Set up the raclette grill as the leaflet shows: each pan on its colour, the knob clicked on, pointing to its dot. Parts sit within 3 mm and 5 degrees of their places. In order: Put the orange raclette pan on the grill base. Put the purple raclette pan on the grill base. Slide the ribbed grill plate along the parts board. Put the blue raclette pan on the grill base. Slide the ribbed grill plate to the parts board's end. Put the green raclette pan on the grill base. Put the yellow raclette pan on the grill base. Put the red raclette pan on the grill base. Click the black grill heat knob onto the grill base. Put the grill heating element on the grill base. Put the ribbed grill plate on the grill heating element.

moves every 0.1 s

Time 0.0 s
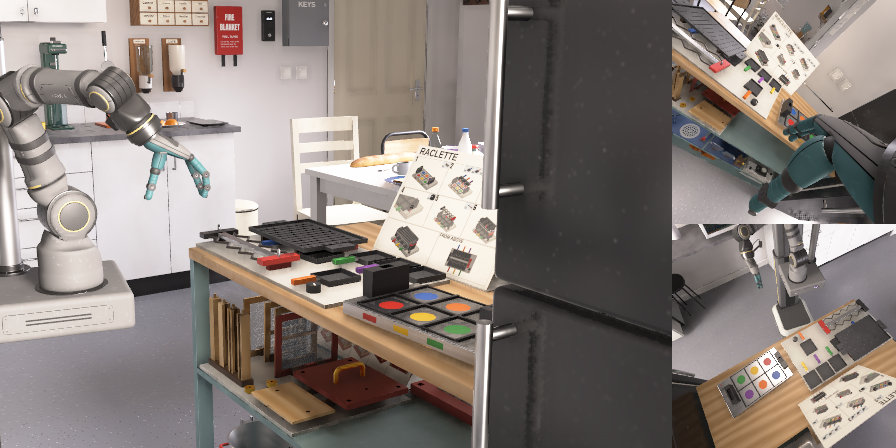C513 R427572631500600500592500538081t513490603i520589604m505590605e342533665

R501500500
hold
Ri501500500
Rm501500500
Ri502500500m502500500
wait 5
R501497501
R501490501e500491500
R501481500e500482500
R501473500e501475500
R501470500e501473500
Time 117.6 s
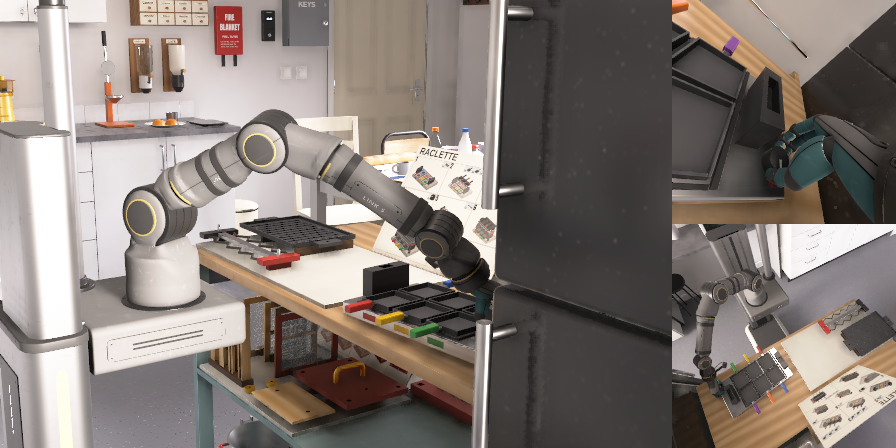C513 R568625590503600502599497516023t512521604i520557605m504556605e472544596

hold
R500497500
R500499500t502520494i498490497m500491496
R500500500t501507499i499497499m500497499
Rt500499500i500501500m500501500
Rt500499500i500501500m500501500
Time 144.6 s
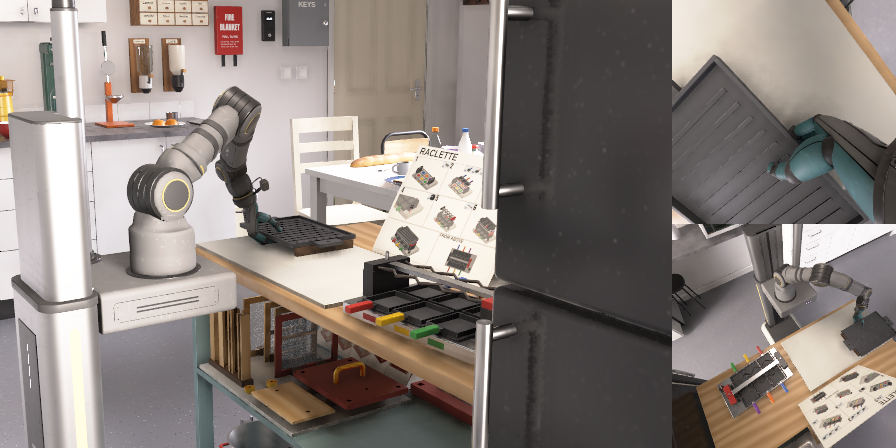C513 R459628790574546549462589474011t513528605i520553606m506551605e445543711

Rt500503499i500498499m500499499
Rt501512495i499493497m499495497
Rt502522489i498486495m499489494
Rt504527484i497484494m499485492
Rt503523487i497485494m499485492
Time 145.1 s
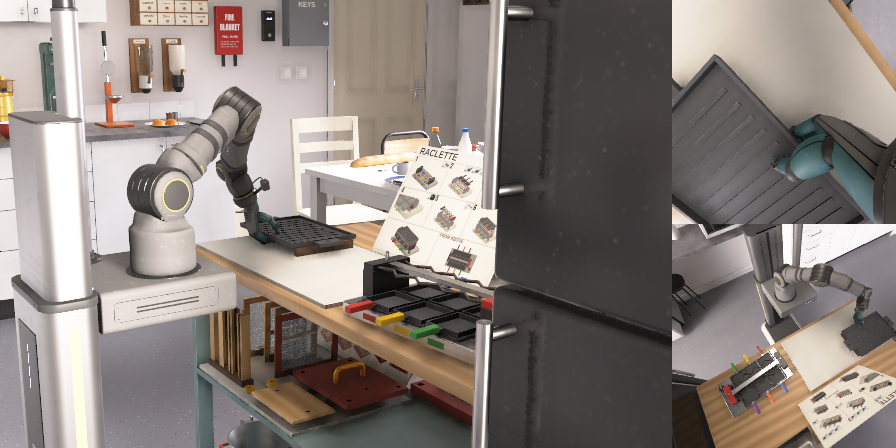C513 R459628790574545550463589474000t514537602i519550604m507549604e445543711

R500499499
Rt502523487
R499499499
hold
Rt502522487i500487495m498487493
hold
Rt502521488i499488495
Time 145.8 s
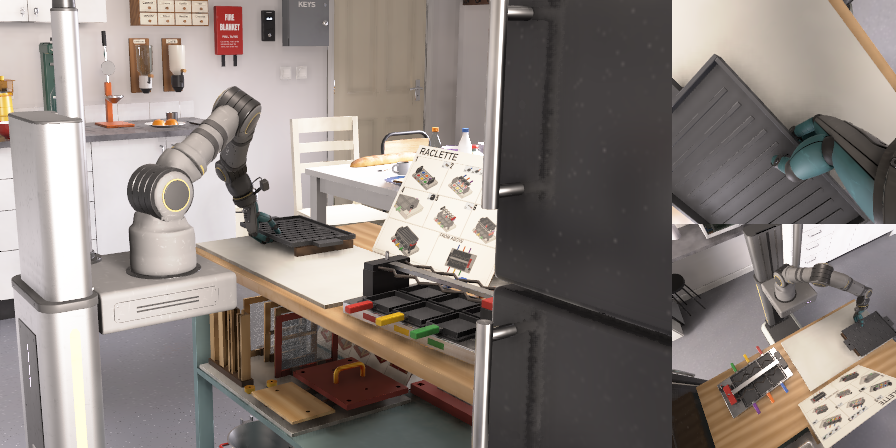C513 R459628791574545550463589475000t514536602i520549604m506549604e445543711

hold
Rt501519490i498489496m499488494
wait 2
R500498498
R500497498t501518491m498489494
R500494498499500502500
R499491498t500517491i499490496
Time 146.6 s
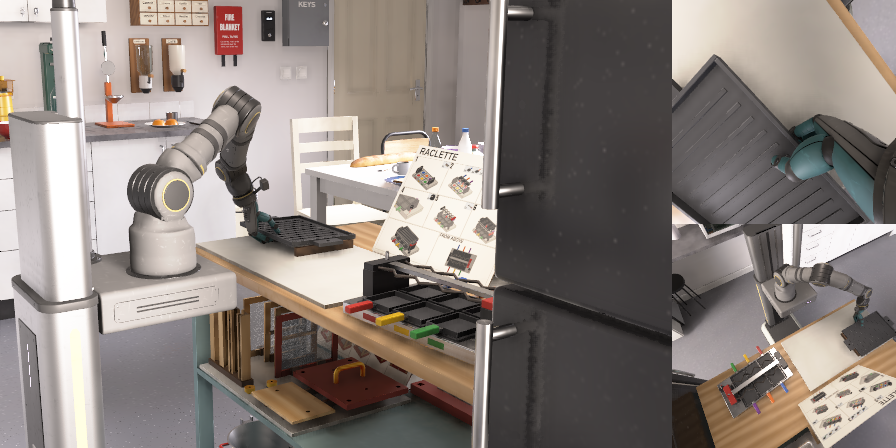C513 R459628790574545550463589474000t514536602i519549604m505549604e445543710

R499487498498500503500t500516492
R499484498498500504500
R500480498498499504500t500517492
R500477499498499504500
R501475499497500504500t500518491i498488496m500487493
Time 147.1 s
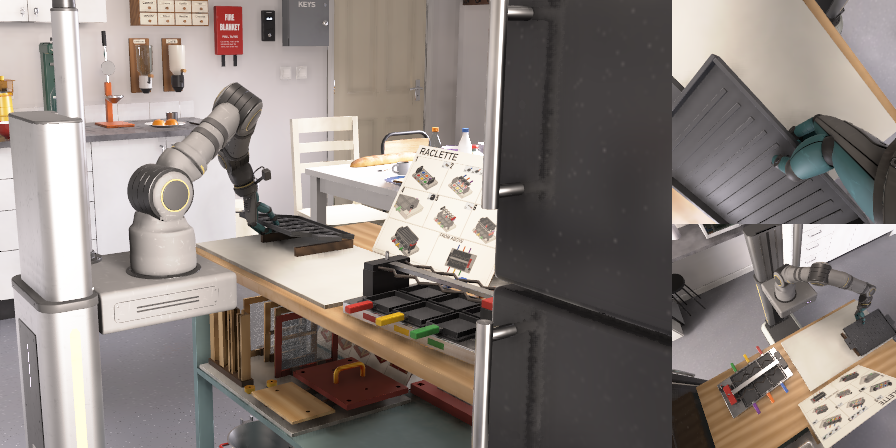C513 R459621790571550549459587472000t514537602i519549604m505549604e446540708

R502473500496500505500
R503472501496500505500
R505471501497500506500t499515493i499489496m497488494
R506470502497500506500t499514493i499491496m496489494
R508469503497500505500t499513494i499492497m497490495
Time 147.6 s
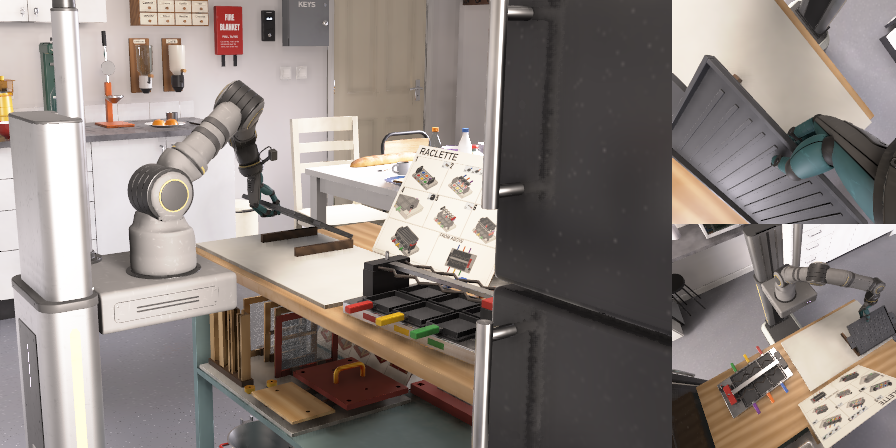C513 R460611791567558546452581467000t514537602i520548605m506548604e447539706

R509469504497500505500t499512495i499493498m498491496
R510469505497500505500
R511469505497500505500t499512495m499492496
R512469506497500504500t499511495i499494497
R510470505498500503500t499509496i499495498m501493497
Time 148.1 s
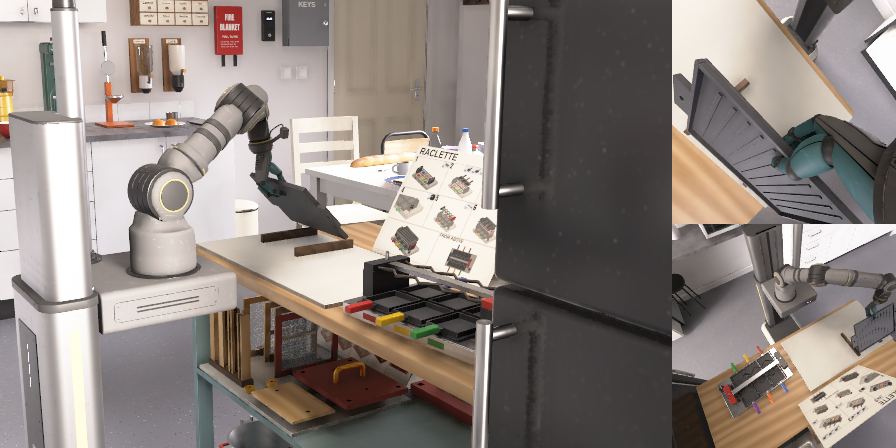C513 R464599793563565542446576463000t513536603i520549605m504549605e447541708

R505472502499500502500t499508496
R503474500t500511496i499491497m500489495
R500475499t501513494i498489496m499487493
R500479499t501515493
R500483499
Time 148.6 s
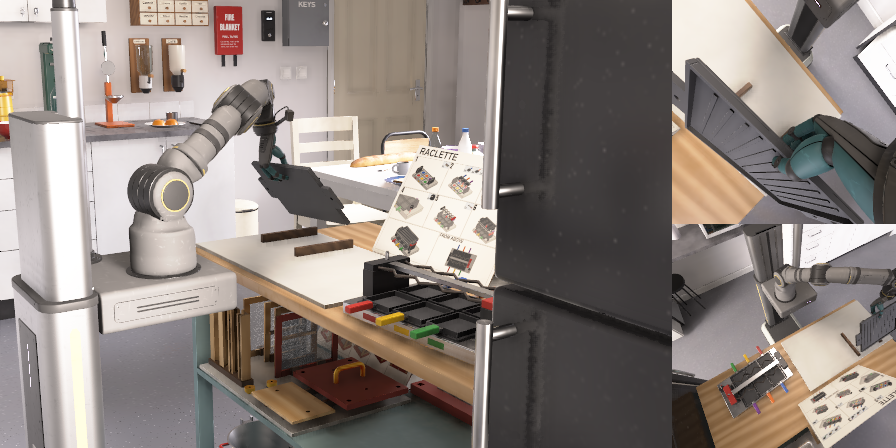C513 R466589794561568541444574462000t513537602i520549605m507550605e445542709

R500488498t501513494m498487493
R500492499t501513494
hold
R500496499
hold
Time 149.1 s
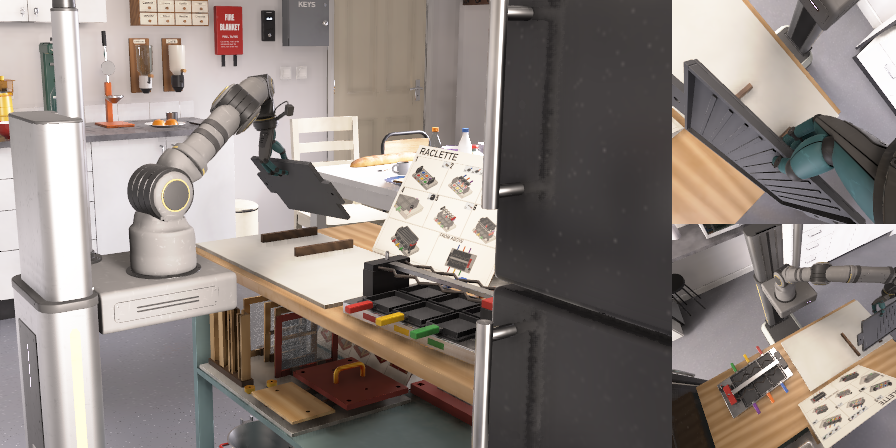C513 R466586794561568541444574462000t513537602i520549605m507550605e445541710

hold
hold
R500497497
R501495494
R503493489
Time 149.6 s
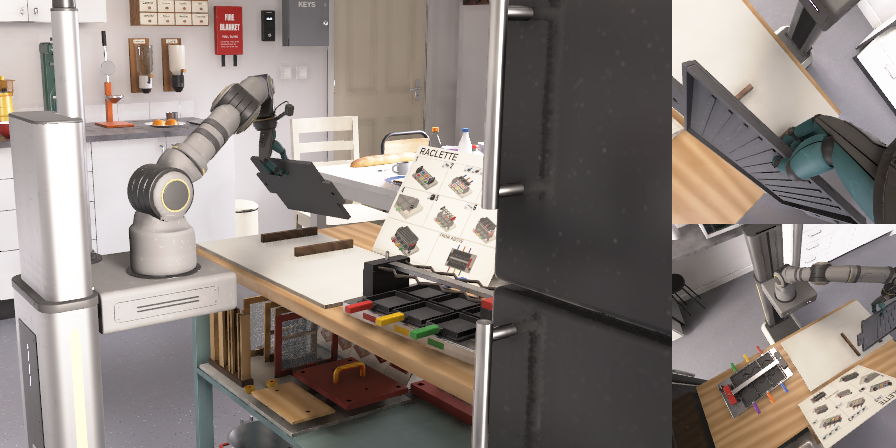C513 R466586794561568541444574462000t513537602i520549605m507550605e445541709

R505491484
R507490479501500499500
R508489474
R510487469501500499500
R511486464
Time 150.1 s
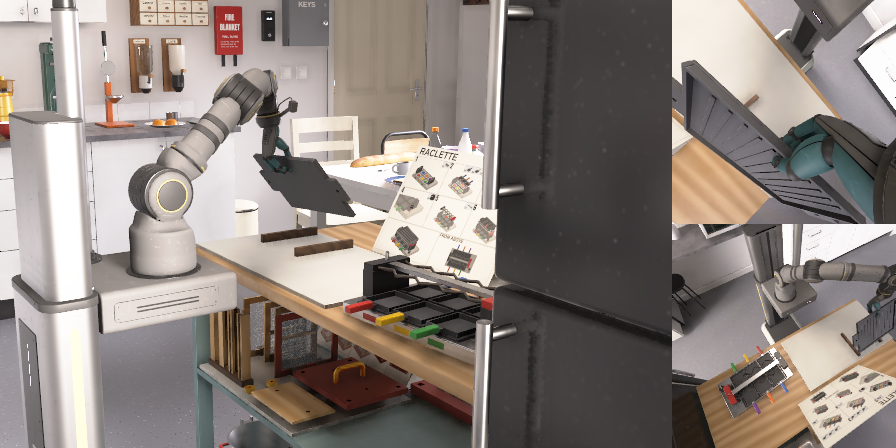C513 R469583785561567542445574462000t513537602i520549605m507550605e447535700

R514485459501499499500t502513494i498489495m498486492
R515485454
R518485448e495477452
R519485443501500499500t501515493m496485492e489477449
R521487440t502516493
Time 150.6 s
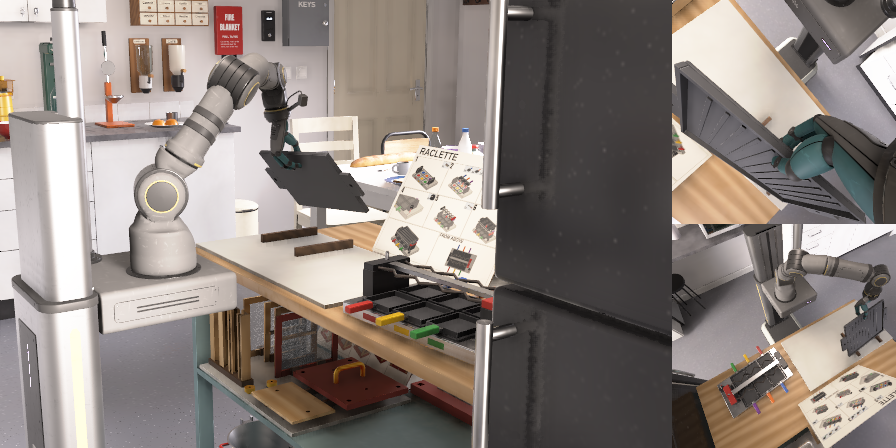C513 R476578766561567543445575462000t513536602i519548605m508549604e447525681

R521488438501500499500i499489495m496484491e486485447
R522490437e494494445
R523490437501499500500i498489496m497485492e497500445
R525490437502499499500t503517492m501486493
R525491437t503518491m503488494
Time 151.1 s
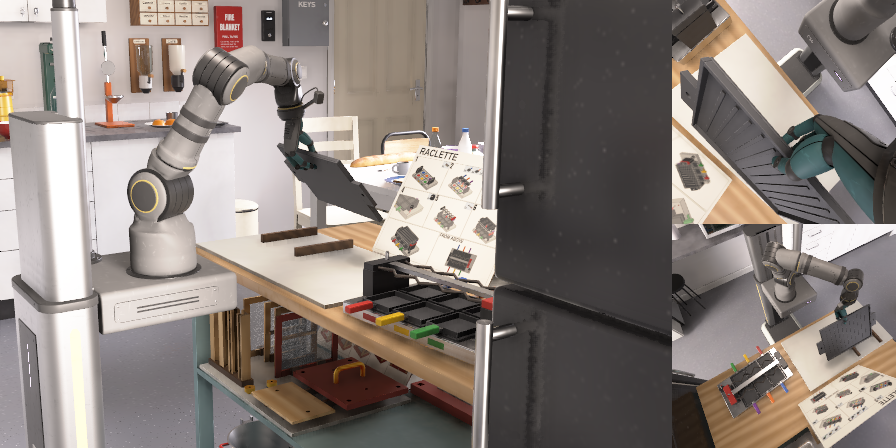C513 R486574740561566544446575462000t513536602i520549605m502548604e444522659

R525492438i497487494
R525493438t501516492m500487493
R526494439501499499500t499515493
R527495439t499514493i498488495
R527495439502499499500
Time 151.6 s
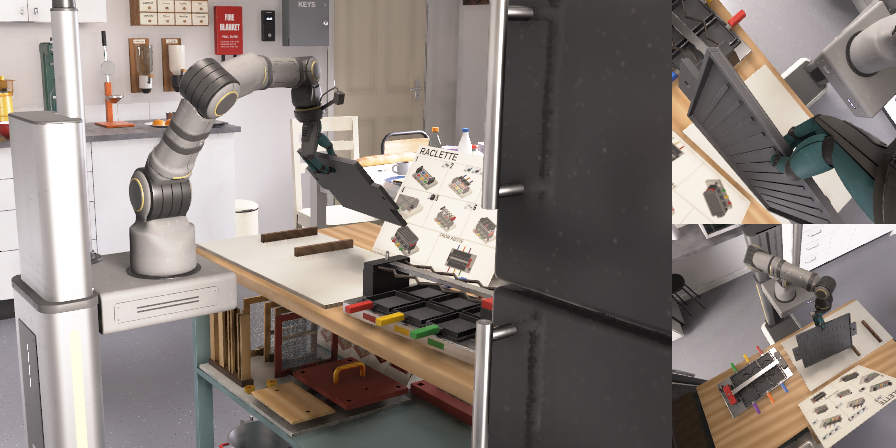C513 R498572715561565545446576462000t515536603i519548604m508548604e442527639

R527495440t499514494i499489496
R528496440e491515472
R528496441501500499500e491514476
R529497441i498491496e493514479
R529498441501499499500i498492497e495515481
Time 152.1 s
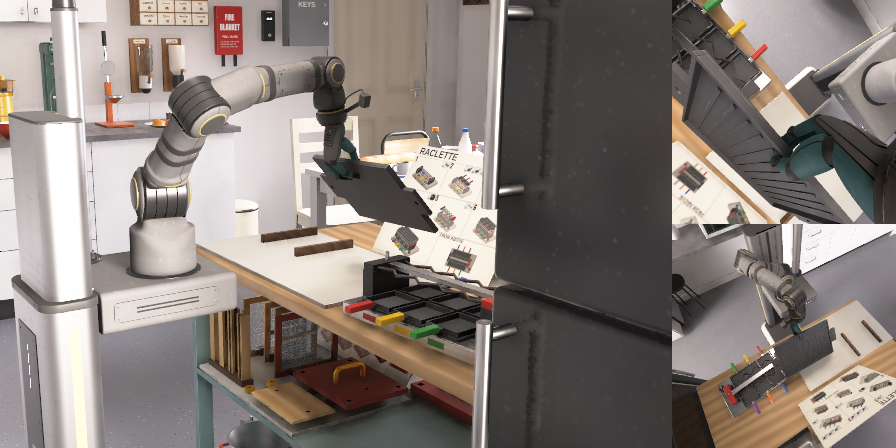C513 R511571690560565547447576463000t515535603i521548605m508548604e439534627

R529499442t499513495
R529500442501499499500
R530501443t499512495
R530503443502500498500
R530504445i498493497m496488493e508512494
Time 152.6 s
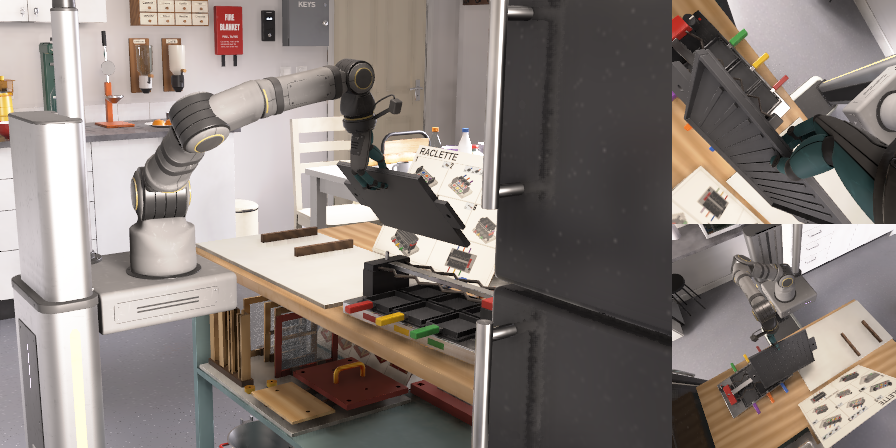C513 R524572665559564548447576463000t515535603i521548605m508548604e440540621

R528505448e509510497
R526506453e511510499
R524506458501499498500t500514494i498491496e513511500
R521506462t500516492i497489495m499487493
R519506466t500517492i497488495
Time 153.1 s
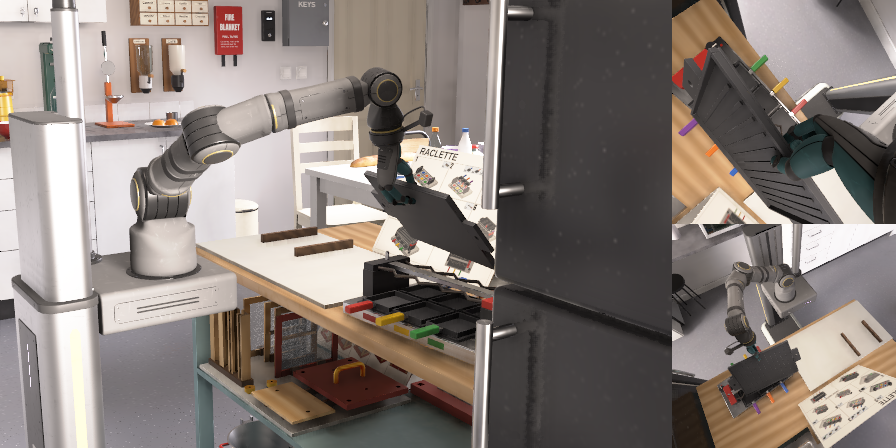C513 R536576645559564550448577464000t514536602i520549605m505548604e446545621

R516506471t500518491i497487494m499486492
R514506476t500519491i498486494m498485492
R512505480
R510503483
R508502486t499518491i497488495m496484490
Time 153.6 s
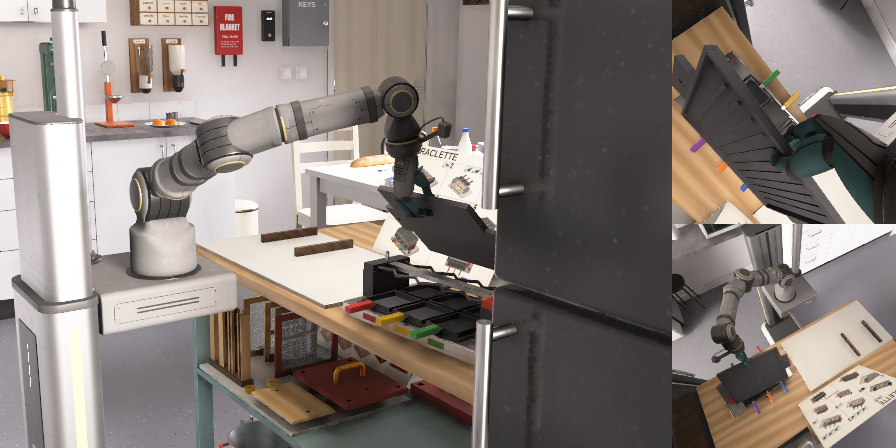C513 R542579635559563550448577464000t515536603i521548604m509549605e451549622

R506501490t498516493i497490496m496484491
R504501493501500499500t499514494m496486492
R503500495m500488494
R501499497t500515493m502491495
R500498498t500517492i497488495
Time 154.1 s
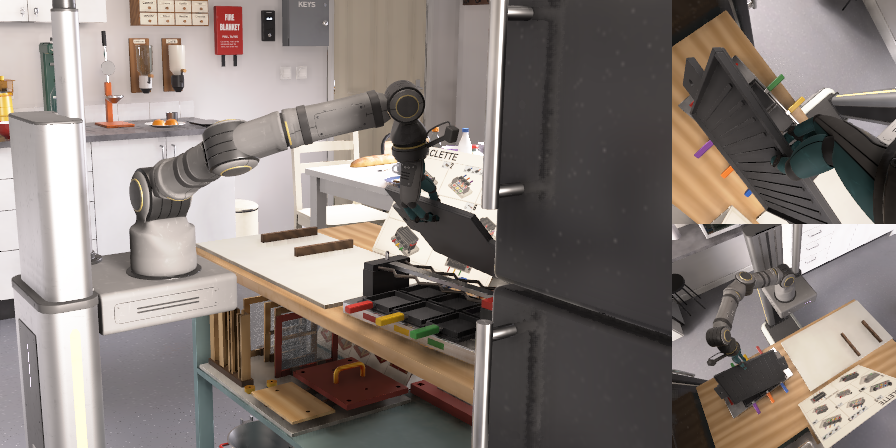C513 R545580631559563550448577464000t515536603i521549605m504548604e453551624

Rt499516492m500488493
hold
Rt499517492i498485494m501487493
Rt499518491i498484493m501486493
Rm500486492
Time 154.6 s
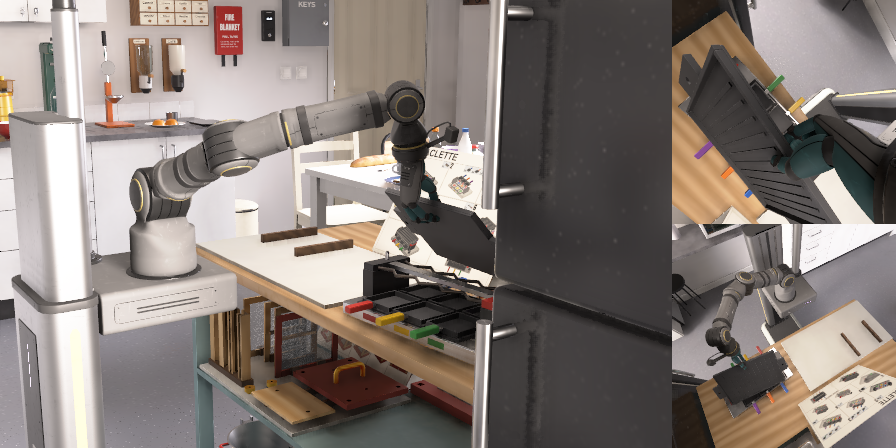C513 R544580631559563550448577464000t515537602i522549604m507548604e453551623

Rt498518491i496488495m498485492
Rt498516493i496490496m498486492
Rt499515493m501488493
R499497502i497488495m504490495
Ri497487495
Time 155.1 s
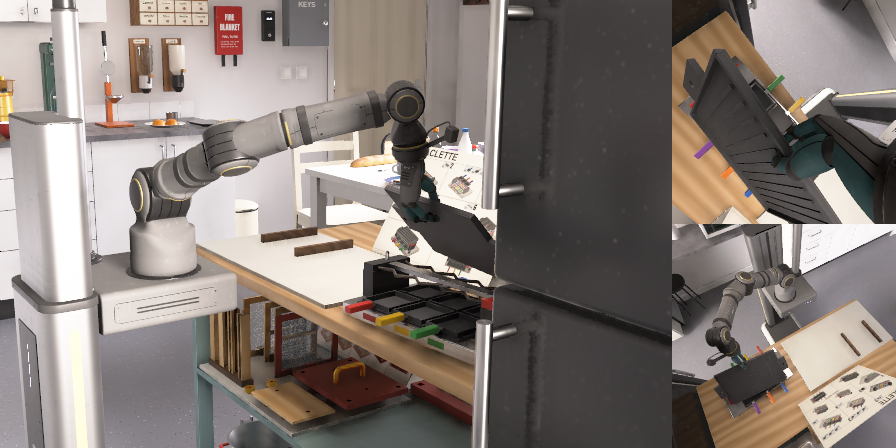C513 R544580631559563550448577464000t513536602i521549605m504548604e453551624

Rm501488494
hold
hold
R500498500501499499500t499513494i497488495
hold
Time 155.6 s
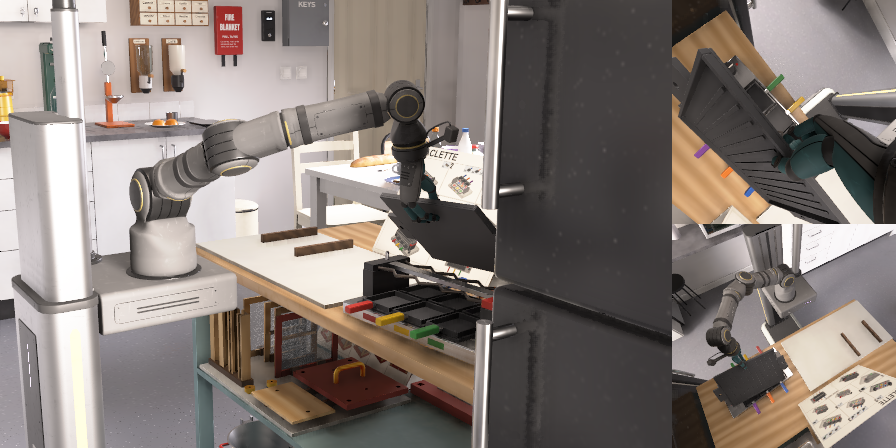C513 R544580632559563550448577464000t513536602i520548605m507549604e453551624

R500498500502498499500
R499499500502497500500t500513495
R500501500502495500500
R500503500502494501500
R500506500503493501500t500514494
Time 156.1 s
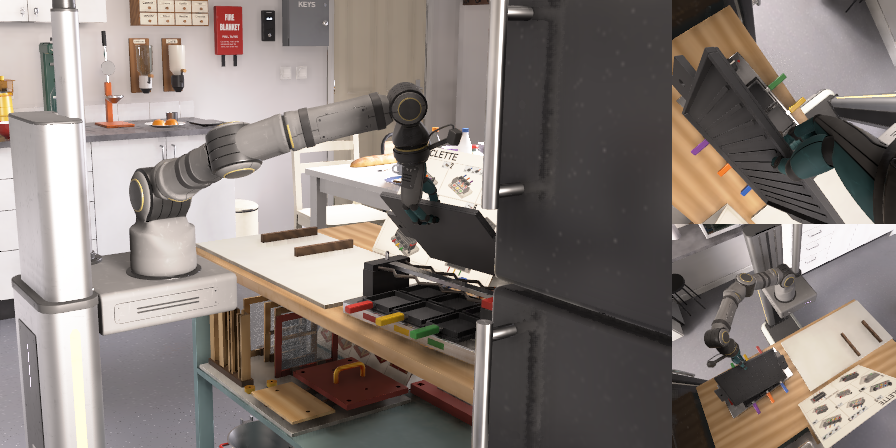C513 R545581632556563554449577462000t513536603i519549605m507548604e455552624

R500508499504493501500
R500509499504493501500
R500509499503494501500t500513495
R500509499502495501500
R500508500502496501500
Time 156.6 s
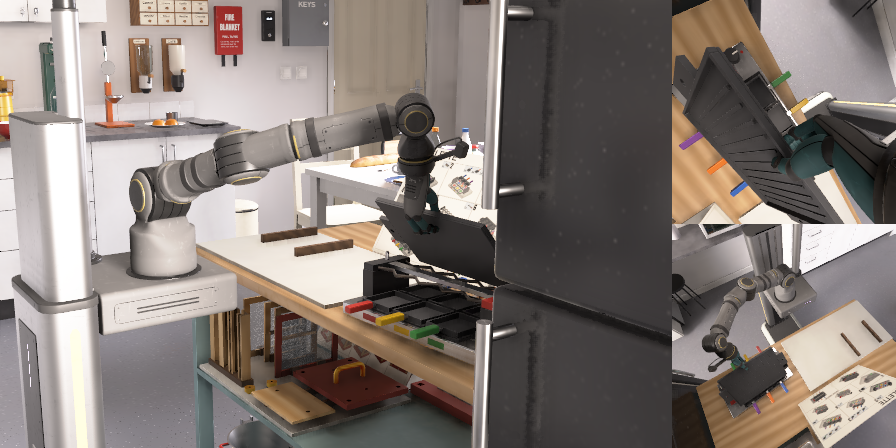C513 R545586631548562561450577461000t513536603i519549605m507548604e458555625

R500507500
R500505500
R499504499502500498500t501512495i499489496
R498504499502500497500
R496505498504500495500
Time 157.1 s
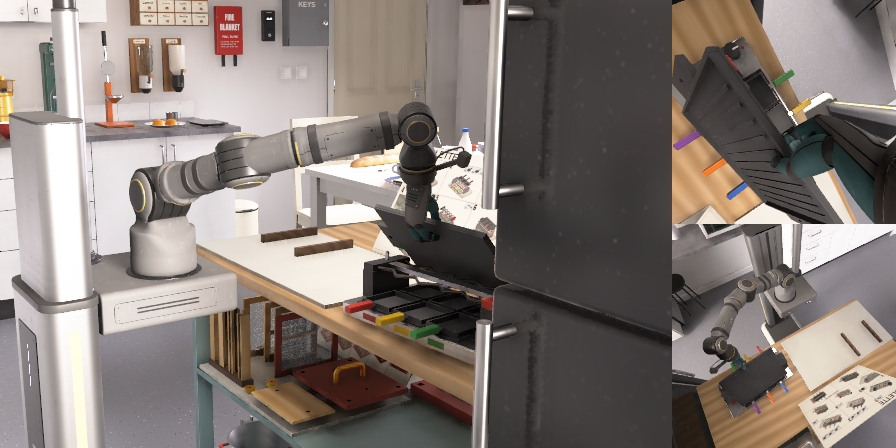C513 R545589631547562563451578461000t513536603i521549605m507548604e458557624

R494506497505500494500t500511495i498491496m497488494
R492508494507500492500m497489494
R491509493508500490500t500510496
R490510493509500489500t501512495i498490496m500490495
R490510494509500489500t502515493i497489495m500489494
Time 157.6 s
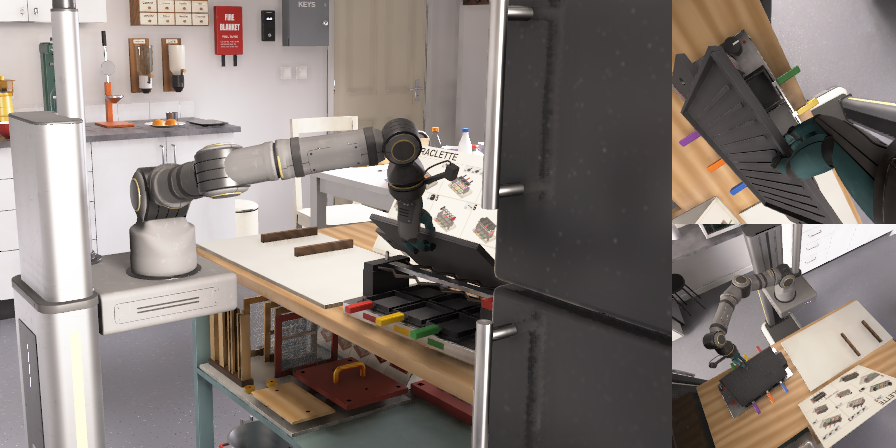C513 R542593629553550568460586468000t513535603i521548604m504548604e449560615

R492509495508500490500t502516493i497488495
R493507496507500492500t501516493
R496504498505500494500t502517493i498487495
R497502499t502517492
hold
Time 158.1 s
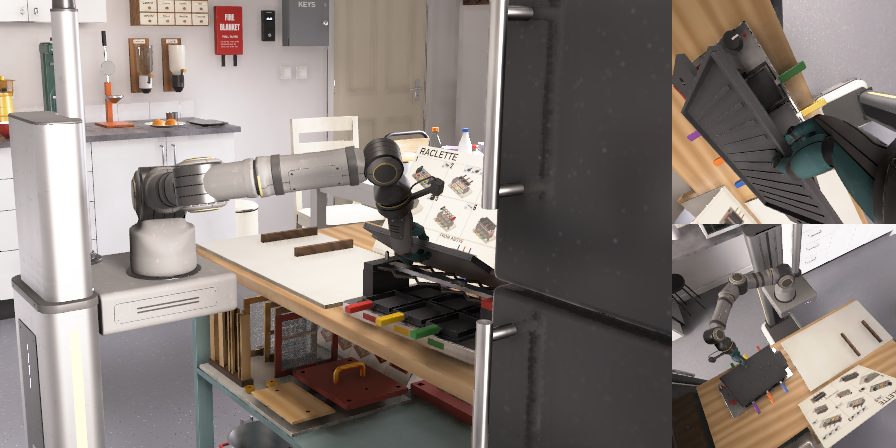C513 R540596628558539572469592475000t513536603i521549605m503548604e442565610

Rt501515494i496488495
Rt501514494i496489495m501490495
Rt501513494
Rt501512495i498488495
hold
R499497500
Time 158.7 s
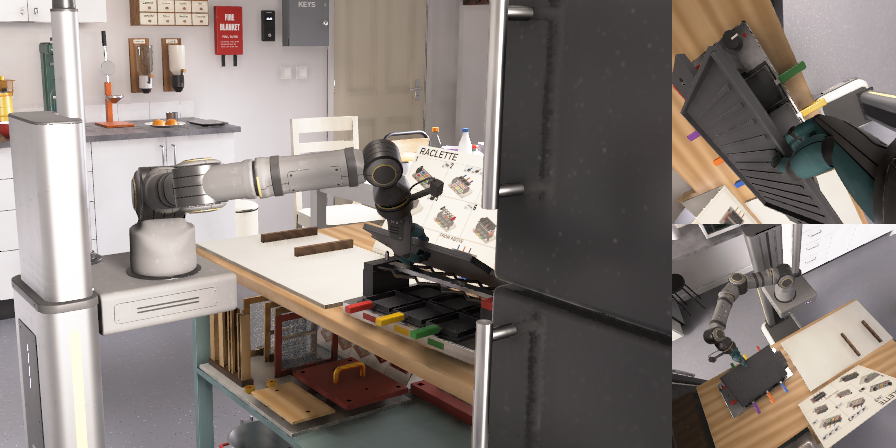C513 R540596627558538572469592476000t513536603i520549605m505548604e442565609

R499495500
R499493500
R499492500500500500500
R500493500499500500500
R500494500498500499500
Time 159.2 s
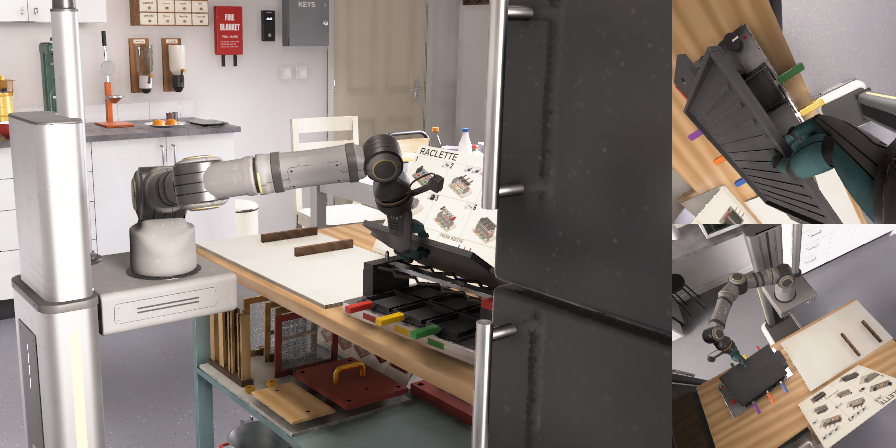C513 R540595627557540572469591475000t513536603i520549605m505548604e442564610

R500497500
R499500500
R499502500
R499503500
R500503500
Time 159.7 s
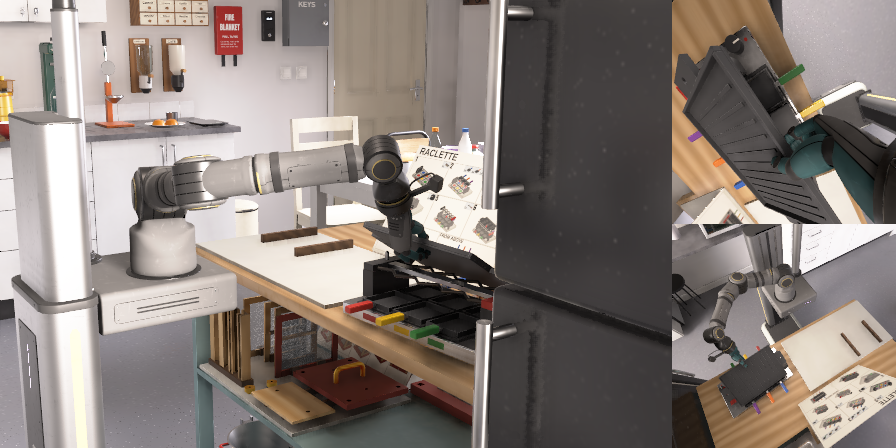C513 R540596627558540571469591473000t513536603i520549605m505548604e442564610

hold
R500500500500500500500
hold
R499499501
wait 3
R499499500500500499500
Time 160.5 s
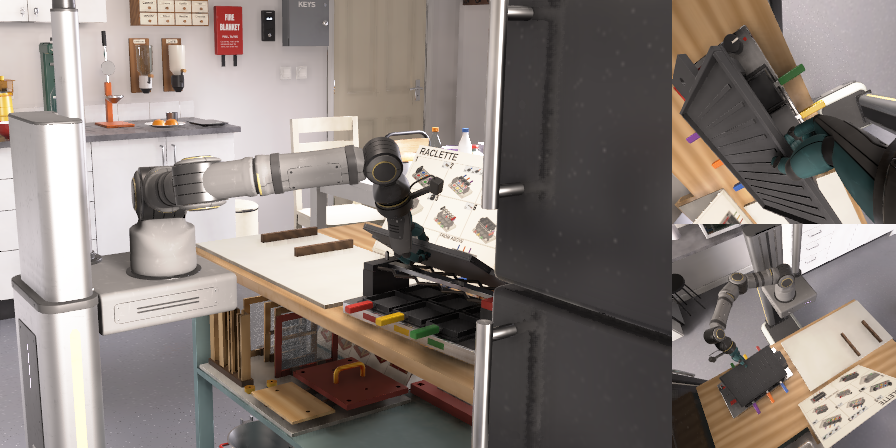C513 R540596627557540571469591473000t513536603i520548605m505548604e442564610

R498500500500500497500
R498501499t500511495m500491496
R498501499501500496500
R497502499502500496500
R497504499502500496500
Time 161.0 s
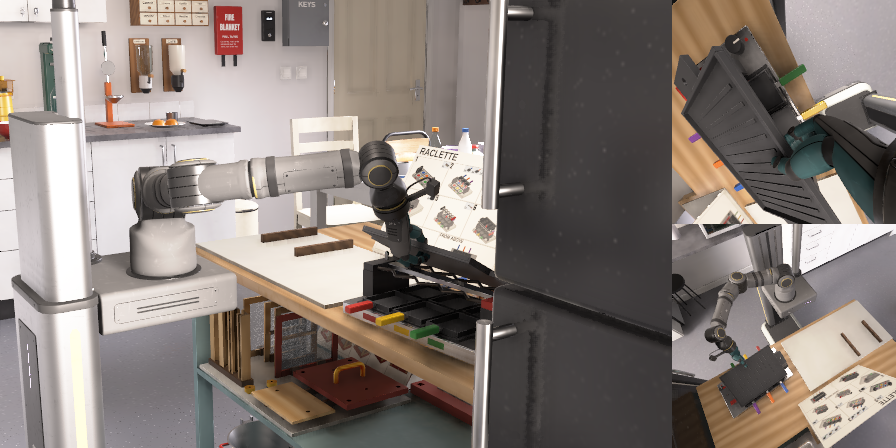C513 R539597627559538571473592474000t513536603i520548605m506547604e439565608

R497506499503500496500
R497506499503500496500
R498506499503500496500
R498507499503500497500
R498508499502500497500
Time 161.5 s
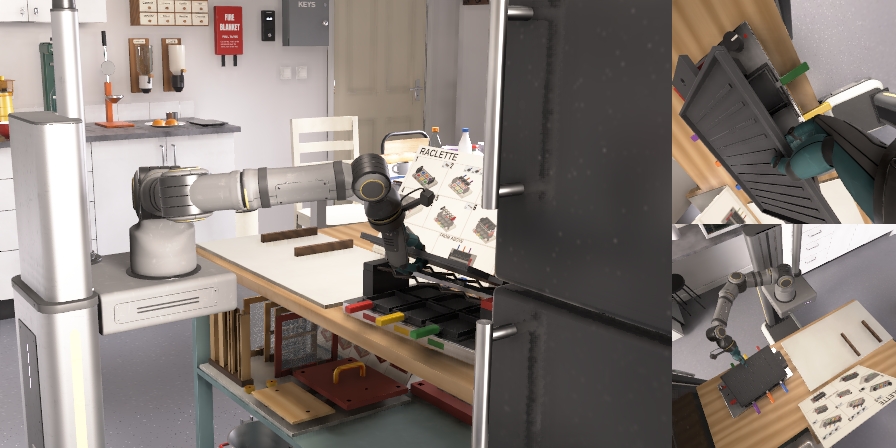C513 R539600626561532573477595477000t513535603i520548604m506547604e436569606

R498509499i498490495
R498510499
R498511499i498490496m499493496
R498512499501500499500
R499513499
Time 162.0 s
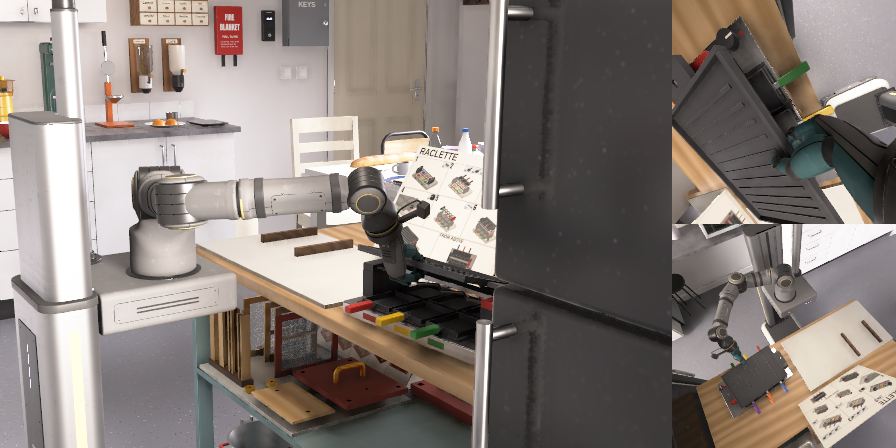C513 R538605625561530573479595479000t513535603i520547604m506547604e434572605

R499514500
R500514500
R500512501
R501509501
R501505501
